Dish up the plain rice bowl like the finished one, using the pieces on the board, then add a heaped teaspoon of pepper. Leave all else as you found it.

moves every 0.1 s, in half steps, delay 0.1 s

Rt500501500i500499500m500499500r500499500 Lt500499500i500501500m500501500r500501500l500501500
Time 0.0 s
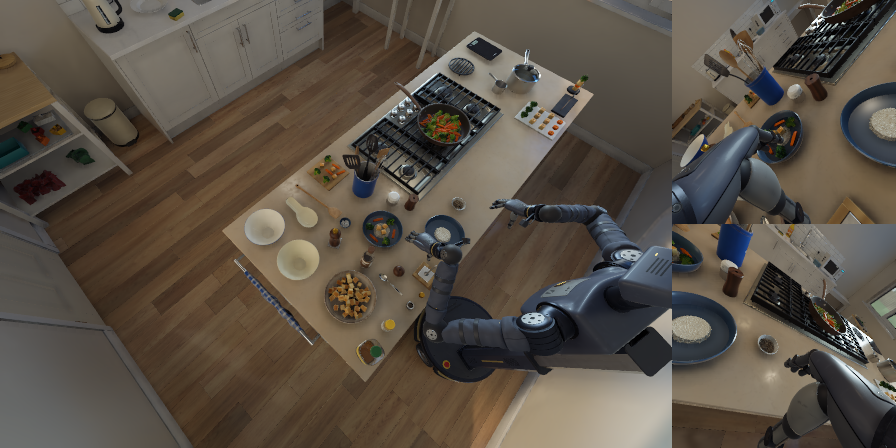C565 R706787394500600500453500588096t515488623i521606624m504606625r487607622l472604602e794765384 L604784355500600500547500412096t515512623i521394624m504394625r487393622l472396602e607785270

R496502499500494500500t500509501i500491501m500491500r500491500l500493504 L503502503500506500500t500491501i500509501m500509500r500509500l500507504
R488504499501486502500t500511501i500487501m500488500r500488500l500491505 L506504508502518500500t500489501i500513501m500512500r500512500l500508504
R480506499503478503500t500515501i500486501m500488500r500488500l501491504 L511508513504530499500t500485501i500514501m500512500r500512500
R474508498505468505500t500513500i500488500m500488500r500488500l501490504 L516512518506542499500t500487500i500512500m500512500r500512500l501507503
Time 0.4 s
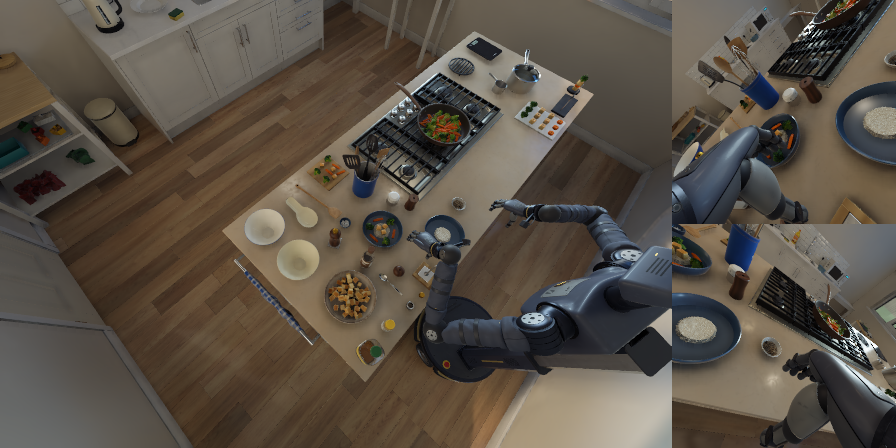C565 R703788394498600502442498581075t515502624i521591626m504593625r488593622l472595607e794765384 L606785357500600502531502405075t515498624i521409626m504407625r488406622l472404606e607785269

R468510497505462505500t500512500i500489500m500488500r500488500l500492503 L520514521508550500500t500488500i500511500m500512500r500512500l501508503
R466512496505460505500t500513500i500489500m500488500r500488500l500487502 L519514523508552500500t500487500i500511500m500512500r500512500l500516502
R464514498504458507500t500512500i500488500m500488500r500488500l500488500 L519514525508552500500t500488500i500512500m500512500r500512500l500515501
R463512500504458507500t500510500i500488500m500488500r500488500l500490499 L519516525508554500500t500490500i500512500m500512500r500512500l500511500
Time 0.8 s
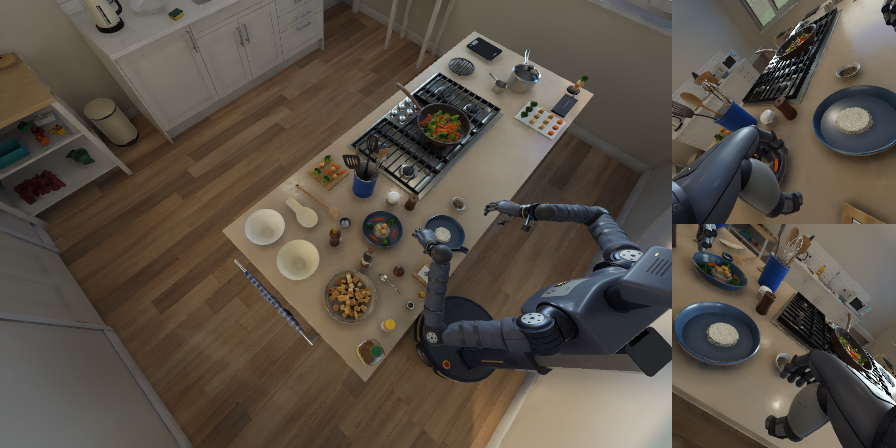C565 R696791394494600504422493563049t515515624i521578626m504580625r488580622l473581610e796765383 L610788362502600507497507400049t515485625i521422626m504420625r488420622l473420609e606784268

R463512500504458507500t500509500i500487500m500488500r500488500l500491499 L521516523508554500500t500491500i500513500m500512500r500512500l500512500
R464512498504458507500t500509500i500488500m500488500r500488500l500488500 L519514523508552500500t500491500i500512500m500512500r500512500l500512500
R464512498504458507500t500510500i500494500m500495500r500495500l500489500 L519514523508552500500t500490500i500506500m500505500r500505500l500510500
R464512498502456509500t500503500i500496500m500494500r500495500l500495500 L519516525507554497500t500497500i500504500m500505500r500505500
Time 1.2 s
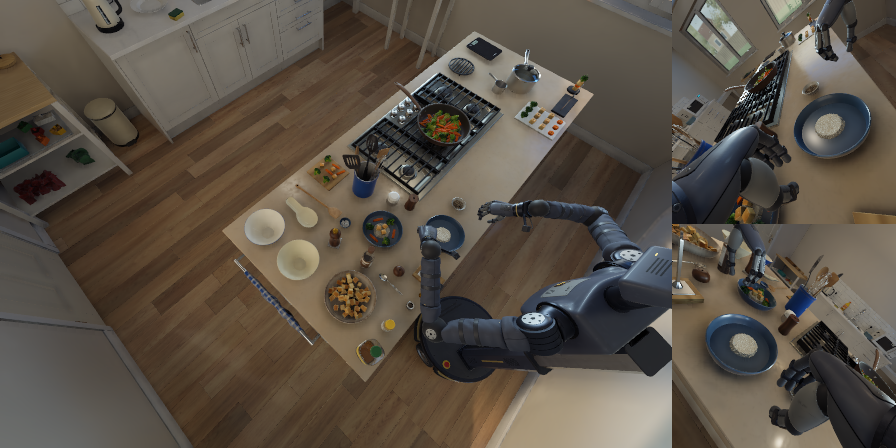C565 R686794393487599504406487530022t515528625i521564626m504566625r488566622l472566609e795765384 L615792368506599511453513413022t515472625i521436626m504434625r488434622l473434609e606783272

R465512500500456508500t500504500r500497500l500497500 L519514525505554495500t500496500m500504500r500503500
R465512502500458508500t500503499i500497499m500498499l500499500 L519514525506552493500t500497499i500503499m500502499
R465512500500458508500t501513497i500493498m500497499 L518514527506552493500t501487497i500507498m500503499
R466512498500458508500t500502500i500501500m500499500 L519514525505554495500t500498500i500499500m500501500
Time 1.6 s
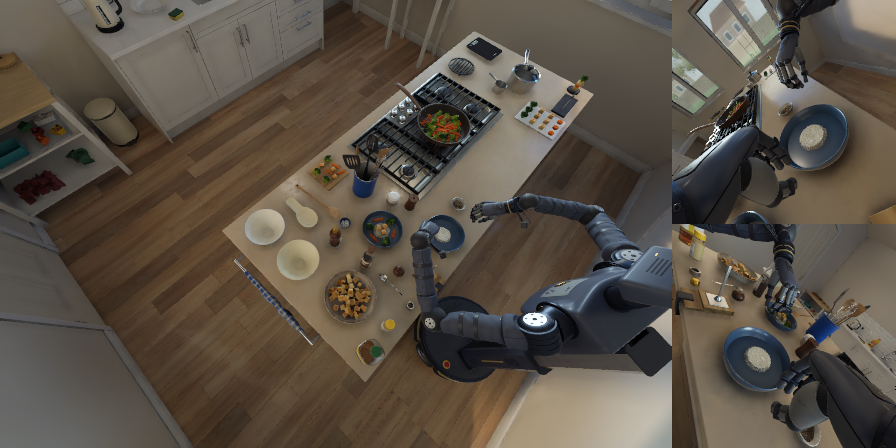C565 R679796393482598499402482503014t515533624i521560625m504563625r488563622l472565609e790765386 L619795373515598511427518435014t515467624i521440625m504437625r488437622l473435609e607781283

R469512499501460506500i500502501 L517514523505552495500i500498501
R471512500501464506500i500504501 L515514522503550495500i500496501
R475514500501470506500 L514514520503544497500
R482516500501478504500 L512516517503536497500
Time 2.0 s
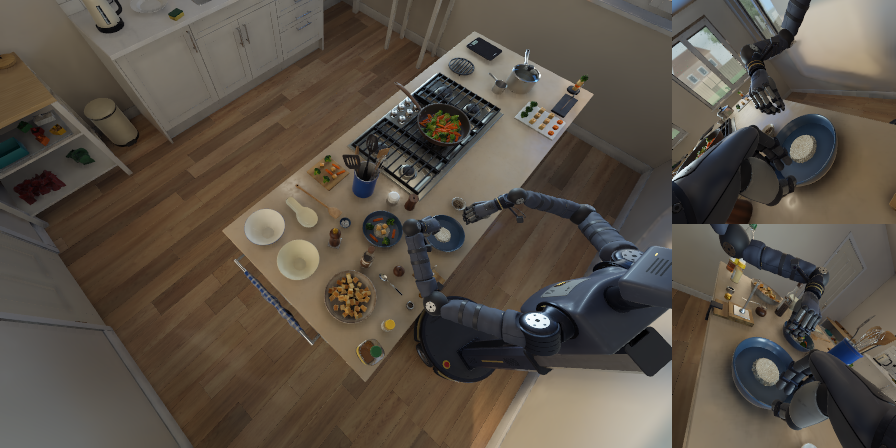C565 R672799393478597493406477474015t515532624i521562626m504562625r488563622l472565609e782767387 L623799378522597507408523470015t515468624i521438626m504438625r488437622l473435609e609777297

R490520498501486502500 L510522511502524499500
R494526499 L505530505
R496522499 L501526502
hold
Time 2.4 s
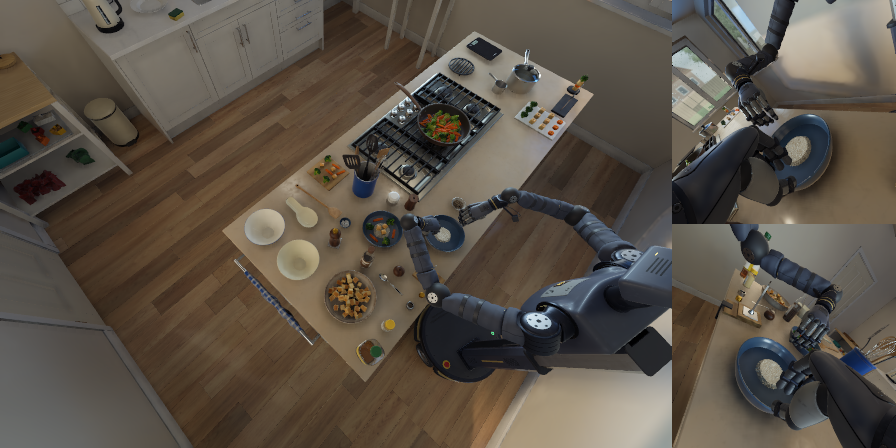C565 R671804392477597493408476470015t515532624i521562626m504562625r488563622l472565609e779769386 L624804379523597506406524477015t515468624i521438626m504438625r488437622l473435609e611776301

hold
R502502500 L500502498
R502520499 L500520498
R503536497e503510495 L501536496
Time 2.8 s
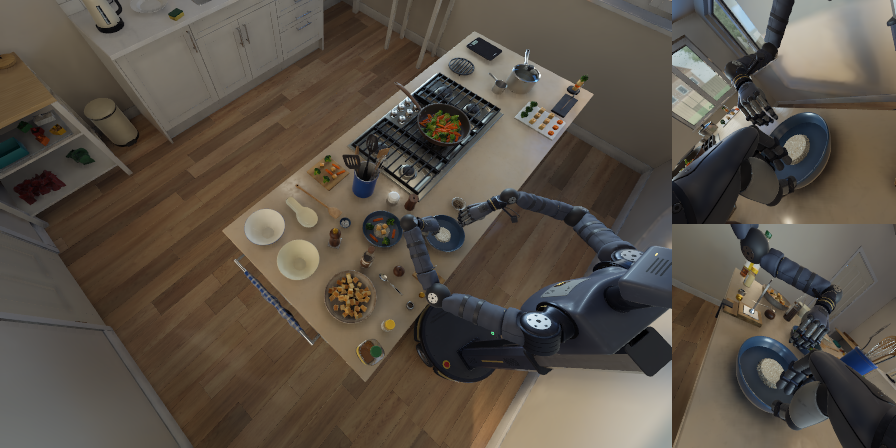C565 R671806392477597493408476470015t515532624i521562626m504562625r488563622l472565609e779770386 L624806379523597506406524477015t515468624i521438626m504438625r488437622l473435609e611776301

R502542499e502512492 L503542497
R502538500e500512492 L500538498
R500530498 L500530500
R500520498 L500520500
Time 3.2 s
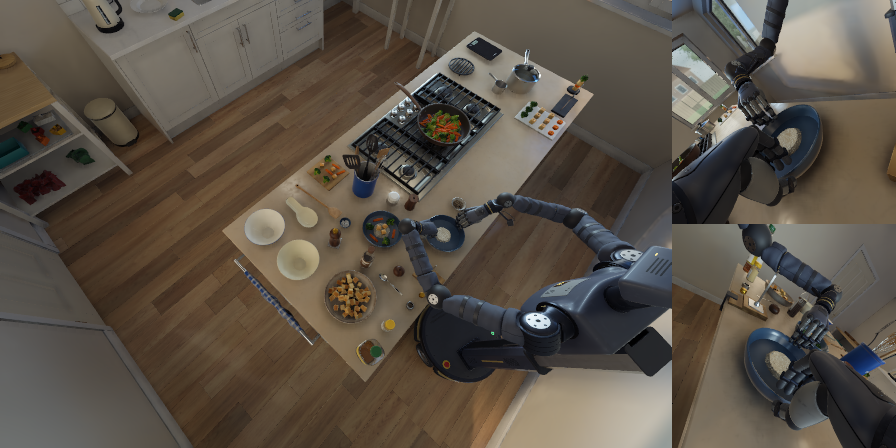C565 R671814392477597493408476470015t515532624i521562626m504562625r488563622l472565609e779773384 L624814379523597505406524477015t515468624i521438626m504438625r488437622l473435609e613779300

R500510500 L500510500
hold
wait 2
Rt500505500i500494500m500495500r500495500l500495500 Lt500495500i500506500m500505500r500505500l500505500
hold
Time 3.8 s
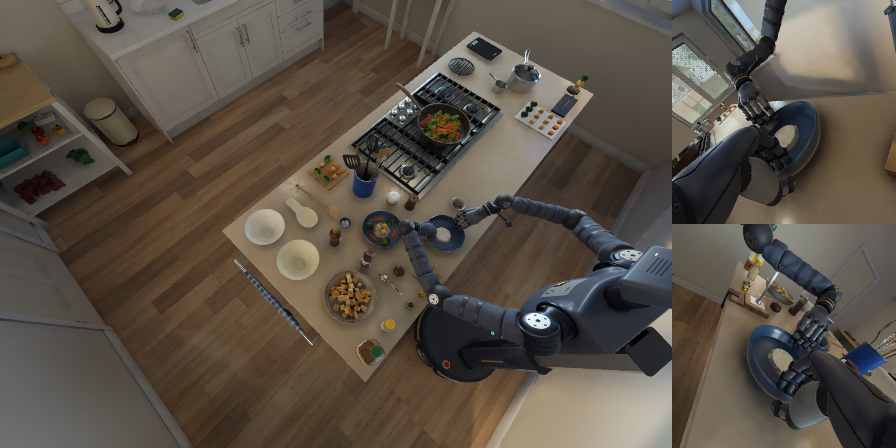C565 R671815392477597493408476470015t515532624i521562626m504562625r488563622l472565609e779773384 L624815379523597506406524477015t515468624i521438626m504438625r488437622l473435609e613779300

Rt500505500i500494500m500495500r500494500l500495500 Lt500495500i500506500m500505500r500505500l500505500
Rt500505500i500494500m500495500r500500499l500495500 Lt500495500i500506500m500505500r500501500l500506500
Rt500504500m500495500l500495500 Lt500496500i500506500m500501500l500505500
Rt500504500i500499499m500499499l500495500 Lt500496500i500501499m500500499l500506500
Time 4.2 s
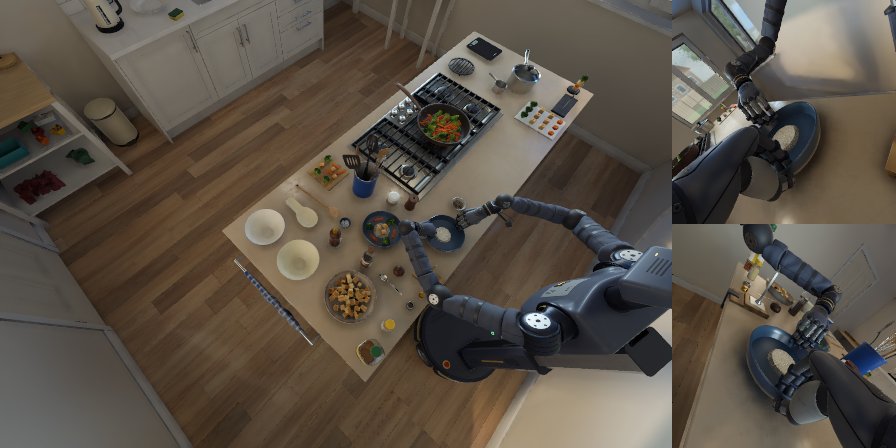C565 R671815392477597493408476470003t515538625i521556627m504556626r487560622l472558609e779773384 L625815379523597506406524477003t515462625i521444626m504443626r487440622l472443609e613779300

R502502500t500504499i500494498m500497499r500499500l501493500 Lt500499499i500504498m500502499r500502499l500506500
Rt501513495i499489496m500495497r500499500 Lt501490496i499509496m500505498
Rt502521490i499484494m501492496r500498499 Lt502482492i499515495m500508497r500503499
Rt503524489i498482493m501491496r501496499 Lt503476489i498517493m501509496r501504499
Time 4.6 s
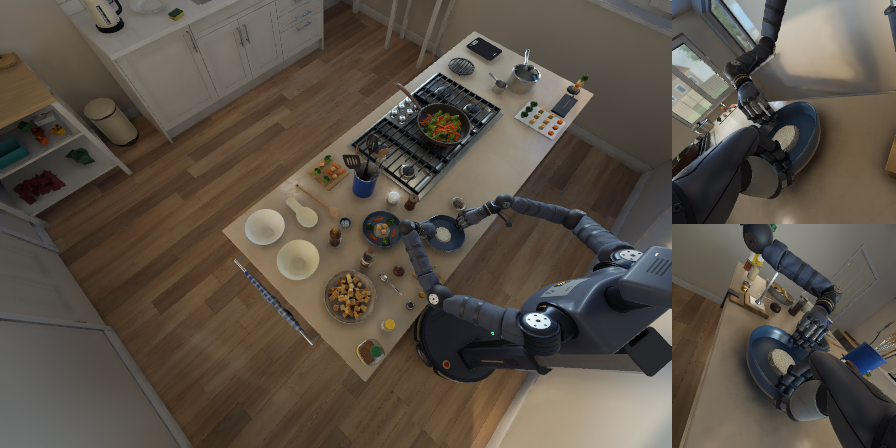C565 R671815392477597493408476470000t515540624i521555626m504556626r487560622l473551609e779773384 L625815379523597506406524477000t515460624i521445626m504444625r487441622l472449610e613779300

hold
R502494500t502522490r500497499 L498492500
R502482500 L498480500
R502460500 L498460500
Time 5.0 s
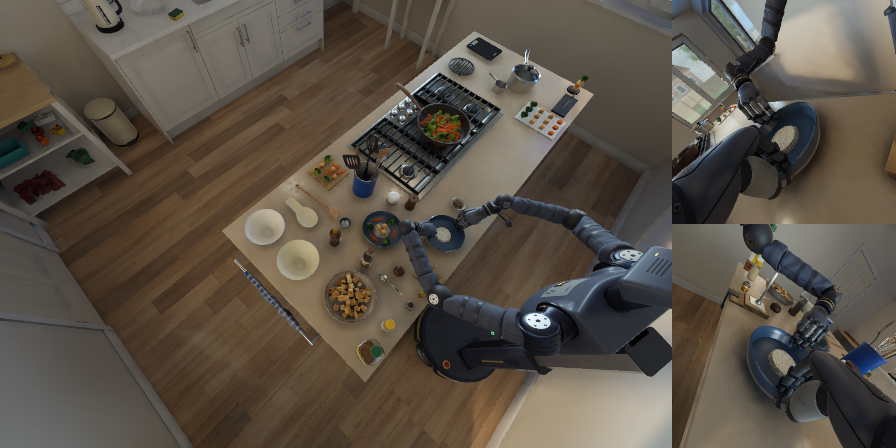C565 R671814392477597493408476470000t515541624i520555626m505555626r488559621l473550609e779773384 L625814379523597505406524477000t514459624i518446626m505445625r488442622l472450609e613779300

R504438499 L499438498
R512420494500498500500 L508420492502498500500
R522410487500496500500 L521408480502496500500
R536408478500494500500 L535408465500492500500
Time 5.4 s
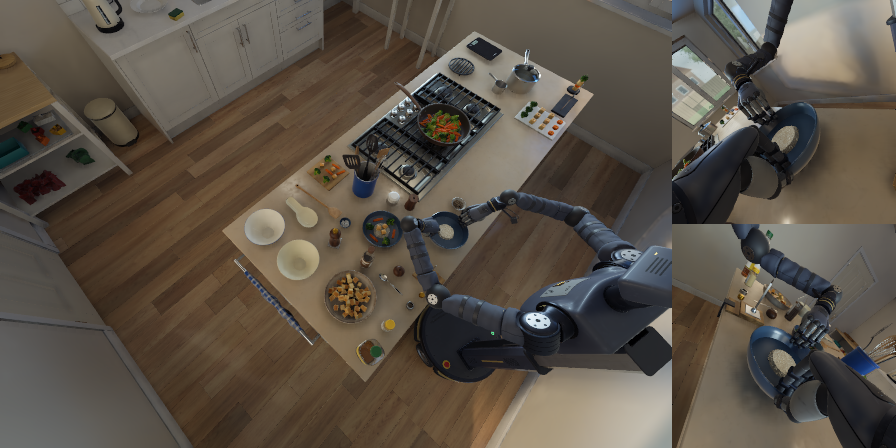C565 R672801391477597492408476469000t515541624i520555626m505555626r487559621l473550609e782767387 L626801378523597506406524476000t514459624i518446626m505445625r488442622l472450609e611777299

R547416468500490500500 L548414452500490500500
R553422465500490500500e544460506 L556422443500488500500
R556424464500490500500 L561424442500488500500
R556426464500488500500 L560426444500488498500
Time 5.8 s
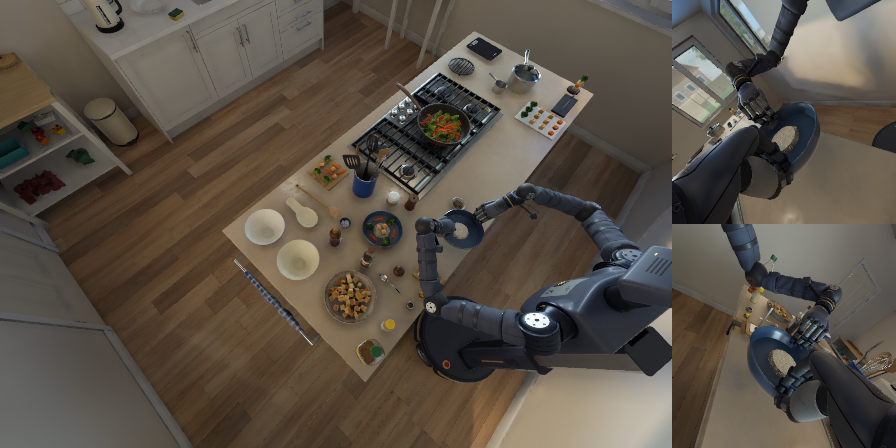C565 R682784385477597491410476463000t515541624i520555626m505555626r487559621l473550609e791759388 L637784368522597508408524469000t514459624i518446626m505445625r488442622l472450609e609780291

R556430464498488500500 L560428444499488498500
R551432465498490500500 L555434447498490500500
R546440470500490500500 L550440454500490500500
R539450474500492500500 L542448460500492498500e497498503
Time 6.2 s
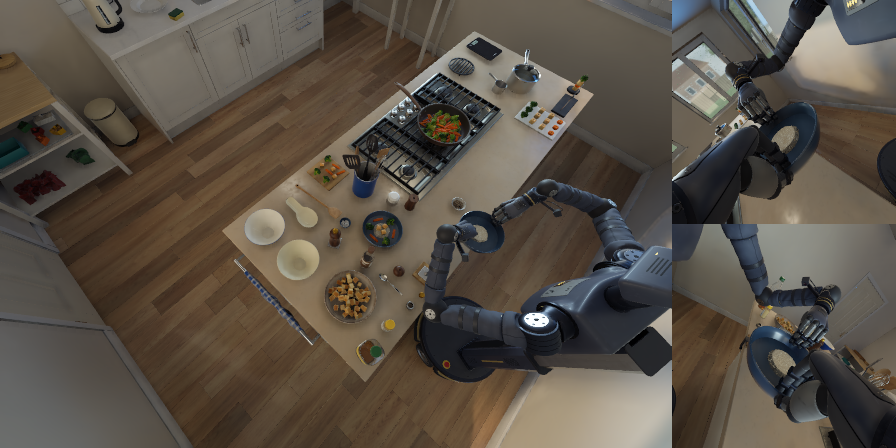C565 R693769377478597489414475456000t515541624i520555626m505555626r487559621l473550609e798753387 L649770357522597510410524462000t514459624i518446626m505445625r488442622l472450609e607780288

R532456479500494500500 L534458467499494498500e499498506
R524466483500494498500 L526466475498494500500e498494508
R517476490 L517474481
R512484493498498500500 L509484488500498500500
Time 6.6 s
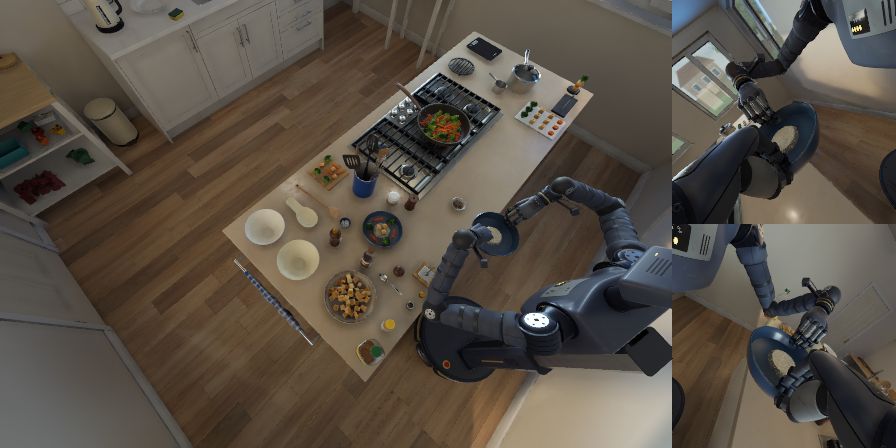C565 R699762373479597488416476452000t515541624i520555626m505555626r487559621l473550609e801750387 L656762350522597510412524458000t514459624i518446626m505445625r488442622l472450609e607779289

hold
L500494498t505478490i501517493r499503499
hold
hold
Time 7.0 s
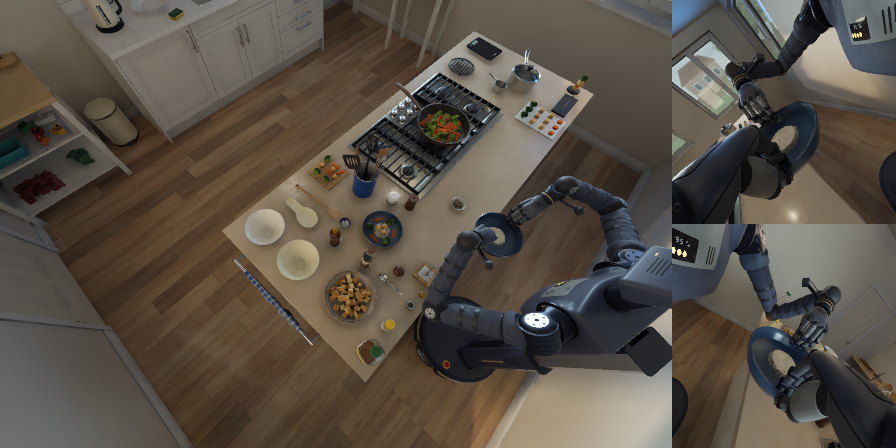C565 R700760372479597487416475452000t515541624i520555626m505555626r487559621l473550609e802750387 L657760350522597510413524458000t514459624i517446626m505445625r487442622l472450609e607779289

R502494500 L499494498t506477490i503518493m500507497r501504499
R502482500e502480500 L499482498e498486500
R502468500e502464500 L498468500e499468498
R502456500e502454500 L498454500e498456500
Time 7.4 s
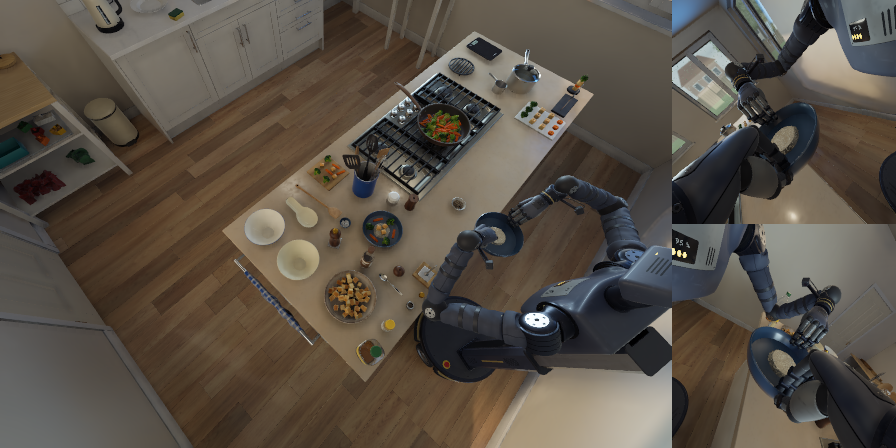C565 R700758372479597487416475452000t515541624i520555626m505555626r487559621l473550609e802746387 L657758350522597510413524458000t514459624i517446626m504445625r487443622l472450609e607776289

R502446499e498452501 L499446498e497452505
R502446500e497454503 L499446498e497454505
R502454500e500458502 L499454498e498458501
R502460500e500460500 L498458500e500460500
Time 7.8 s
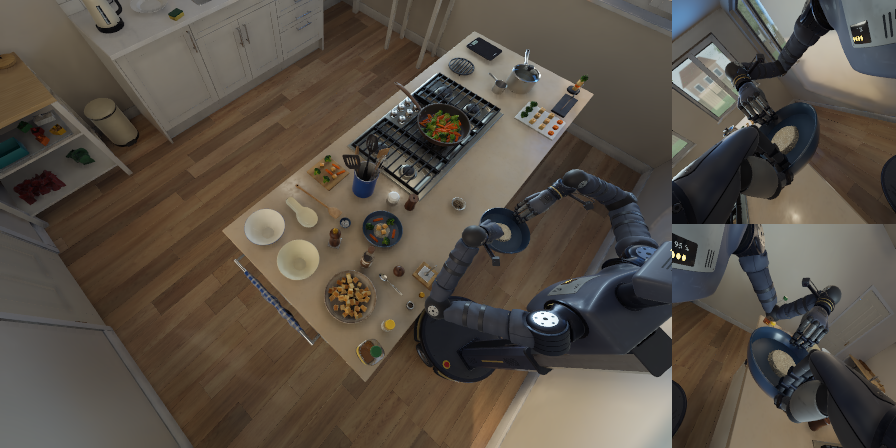C565 R700747372479597487416475452000t515541624i520555626m505555626r487559621l473550609e801737388 L658748349522597510413524458000t514459624i517446626m504445625r488443622l472450609e606766290

R502458500e500458500 L498458500e500458500
R502456500e500458500 L499456498e499458498
R502456500e500458500 L499456498e498458500
R502458500e500458500 L499458498e499460498
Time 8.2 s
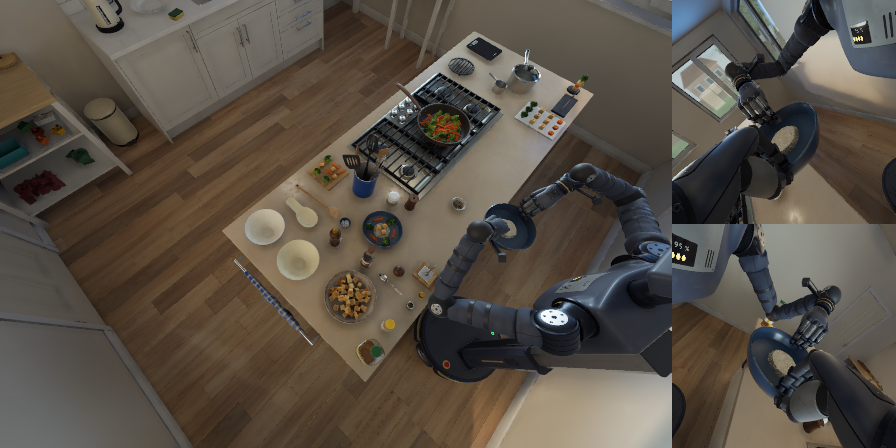C565 R700737372479597487416475452000t515541624i520555626m505555626r487559621l473550609e801728387 L658738350522597510413524458000t514459624i517446626m504445625r488443622l472450609e606757290

R502466500e502460499 L498466500e501464494
R502478500e505470497 L498478500e502474492
hold
hold
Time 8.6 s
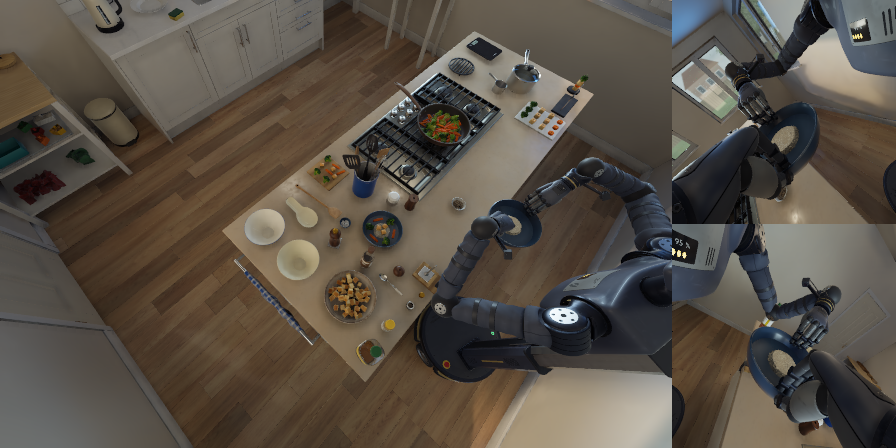C565 R700733372479597487416475452000t515541624i520555626m505555626r487559621l473550609e802722387 L658733350522597510413524458000t514459624i517446626m504445625r488443622l472450609e607751289

hold
hold
hold
B500500501
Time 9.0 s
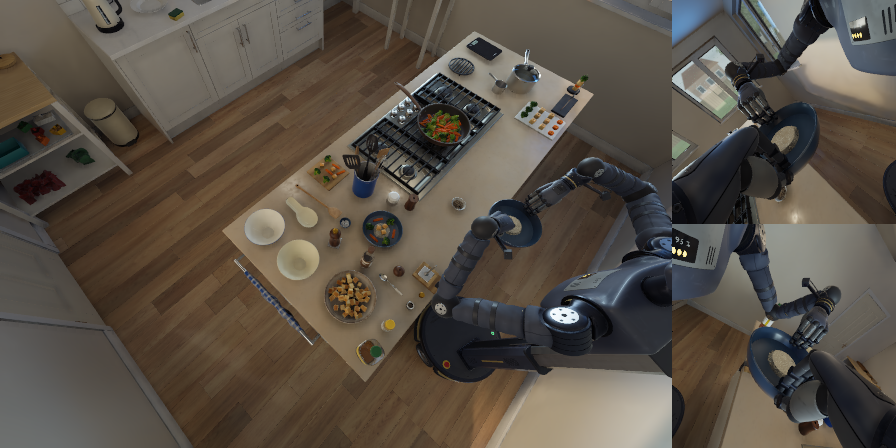C565 R700733372479597487416475452000t515541624i520555626m505555626r487559621l473550609e802722387 L657733350522597510413524458000t514459624i517446626m504445625r488443622l472450609e607752289

B501500504
B502500508
B503500513
B503500518
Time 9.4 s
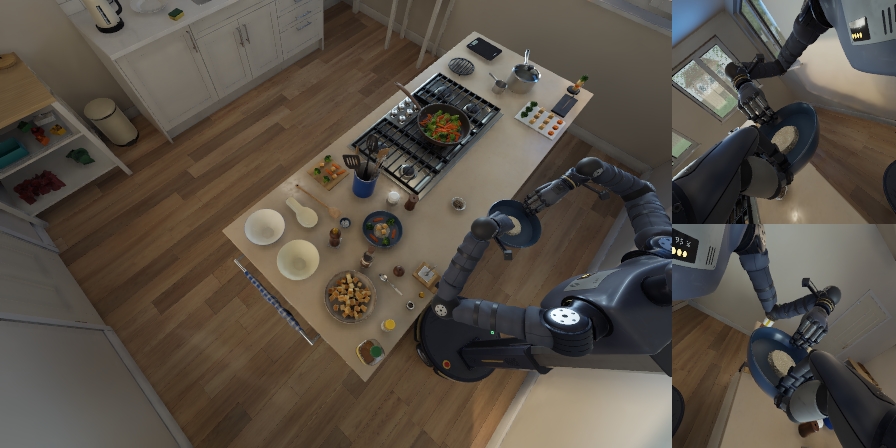C565 R697733372479597487417475449000t515541624i520555626m505555626r487559621l473550609e799722389 L655733348522597511414524455000t514459624i517446626m504445625r488443622l472450609e606752287

B504500523
L497496497 B506500528
R500498498 B507500532
B507500535
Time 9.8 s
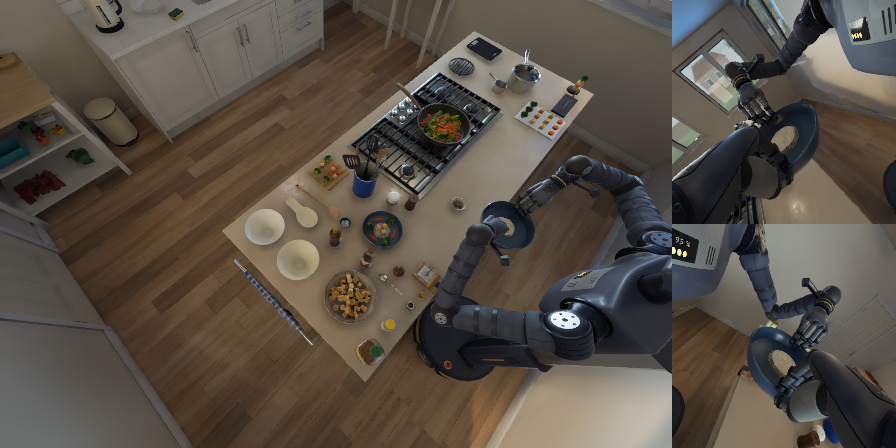C565 R689733372480597485421475443000t515541624i520555626m505555626r487559621l473550609e788722397 L649733345521597513417524449000t514459624i517446626m504445625r488443622l472450609e604751279

B508500539
R500496500 B509500544
B510500548
L497496495 B511501552
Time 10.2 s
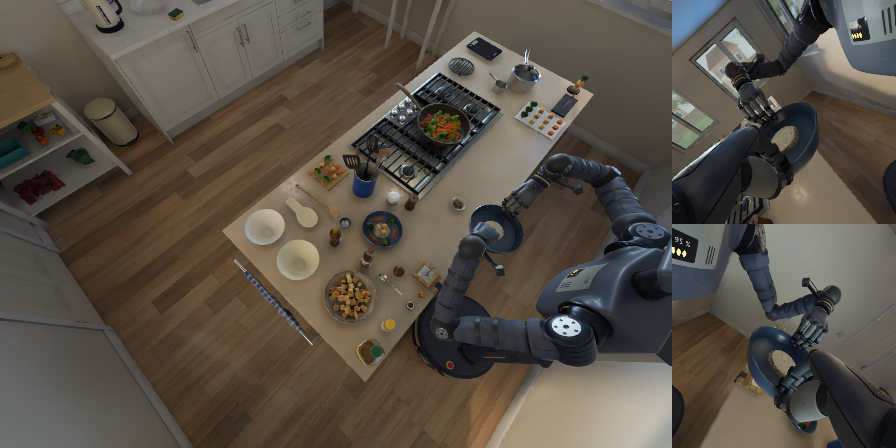C565 R672733369483597482431475432000t515541624i520555626m505555626r487559621l473550609e769722408 L636733336519597516426524437000t514459624i517446626m504445625r488443622l472450609e603751267

B512501556
B512501559
R500498500 B513501561
R502498500502500500500 B513501564
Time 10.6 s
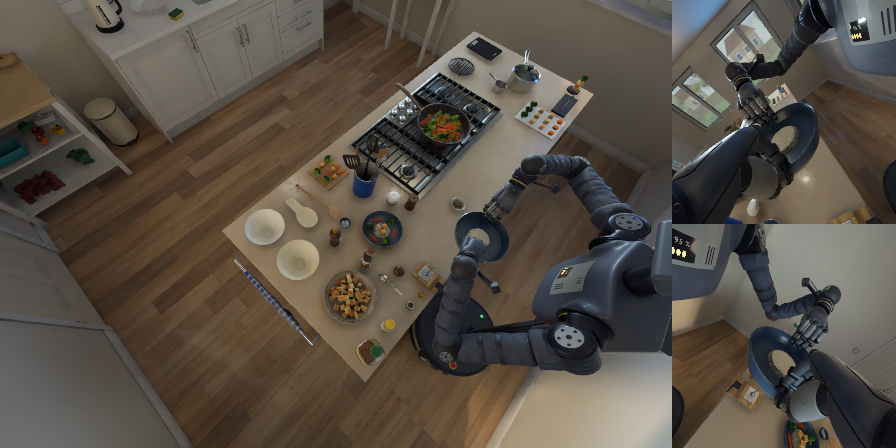C565 R652733362486597480444475421000t515541624i520555626m505555626r487559621l473550609e742722418 L623733324515597519439524425000t514459624i517446626m504445625r488443622l472450609e603751250

B514501568
B515501571
Lt507477490m500506497r500504498 B516501573
B516501575
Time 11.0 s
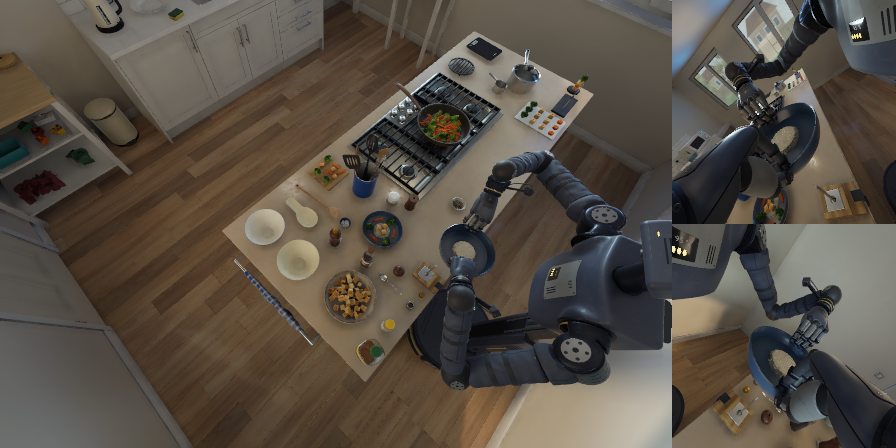C565 R633733352490597478461476411000t515541624i520555626m505555626r487559621l473550609e707722424 L613733308512597521454524414000t514459624i517446626m504445625r487443622l472450609e607751229

R500496500 B516501578
B516501580
B517502581
B517502583
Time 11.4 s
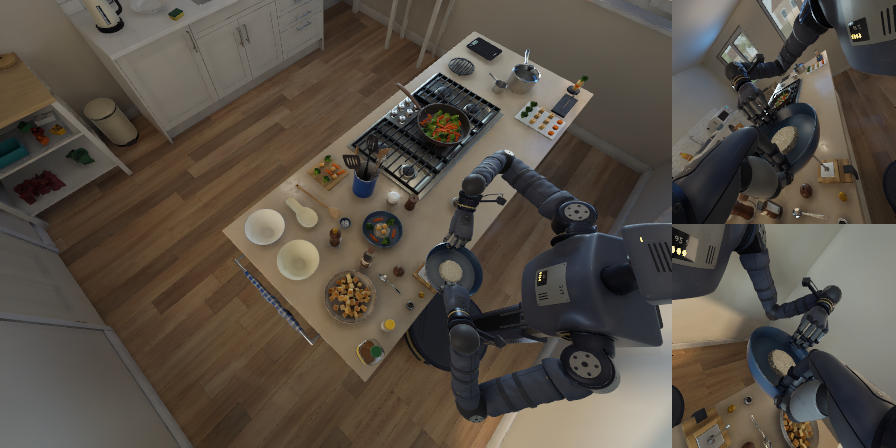C565 R613733333496597476484476404000t515541624i520555626m505555626r487559621l473550609e666722421 L603733286506597524476524406000t514459624i517446626m504445625r487443622l472450609e618751208

B517502583
R500498500 B517502583
R502498500500500500500 L501496496 B518502584
B518502585
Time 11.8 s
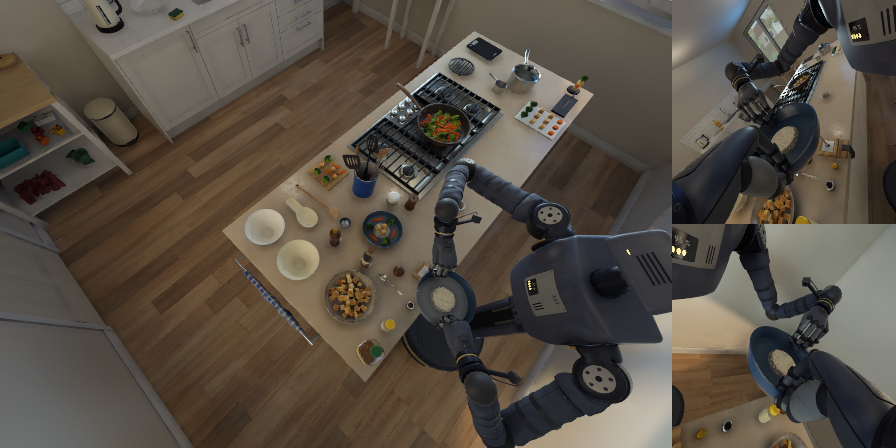C565 R597733309502597476509475403000t515541624i520555626m505555626r487559621l473550609e626722407 L600733261500597524502524403000t514459624i517446626m504445625r487443622l472450609e634751189

B518502585
B518502585
B518502585
Lr500503499 B517502584
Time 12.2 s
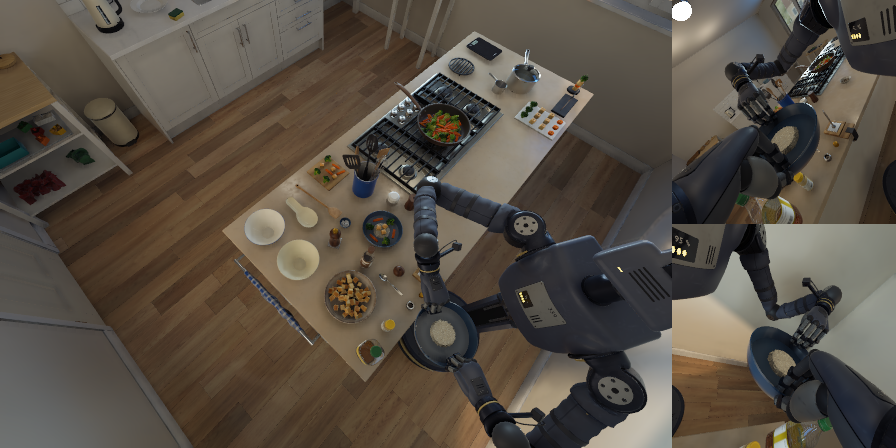C565 R588733280509597477534475409000t515541624i520555626m505555626r487559621l473550609e590722383 L603733235494597523527524407000t514459624i517446626m504445625r487443622l472450609e654751175

B517502583
L504496499500498502500 B517502582
B517502581
B516502580
